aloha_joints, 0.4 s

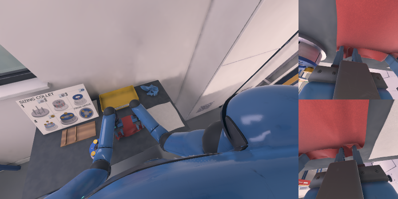R joints -17 13 80 7 -113 19, 424 -87 25, -35 1 -94, -1 -100 -1, 28. L joints -18 15 79 7 -113 19, 429 76 27, -34 0 -94, 0 -100 1, 30. Torso joints 782. Base. Camera 98 -28 848, 54 -22 -81, -38 -92 0
[-0.315, 0.259, 1.373, 0.120, -1.964, 0.338, 0.32, -0.291, 0.235, 1.398, 0.121, -1.967, 0.328, 0.30, 0.782, 0.000, 0.000, 0.000]

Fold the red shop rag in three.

[-0.312, 0.259, 1.370, 0.118, -1.961, 0.334, 0.36, -0.287, 0.233, 1.400, 0.119, -1.967, 0.323, 0.36, 0.782, 0.000, 0.000, 0.000]
